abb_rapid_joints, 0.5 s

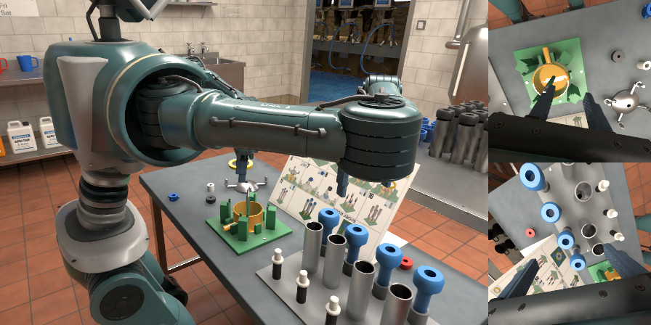R joints 96 66 -95 105 -87 88 141, 444 -329 263, 2 2 -100, -98 22 -2, 110. L joints 86 23 -103 109 86 -79 62, 362 48 160, -7 3 -100, 41 91 0, 48. Torso joints 432. Base. Camera -132 -722 601, 50 76 -40, 84 -55 1
T_ROB_R: MoveAbsJ [96.2,65.9,-95.5,104.8,-87.5,88.1,141.2], vmax, fine, tool0;
T_ROB_R: g_MoveTo 110.0;
T_ROB_L: MoveAbsJ [86.0,23.2,-102.9,108.9,85.7,-79.3,61.9], vmax, fine, tool0;
T_ROB_L: g_MoveTo 48.3;
Set_torso [432.4];
Set_base [0.0,0.0,0.0];

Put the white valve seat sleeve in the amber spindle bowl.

T_ROB_L: MoveAbsJ [84.2,39.2,-107.4,107.8,87.9,-80.7,41.8], vmax, fine, tool0;
Set_base [0.0,0.1,0.0];
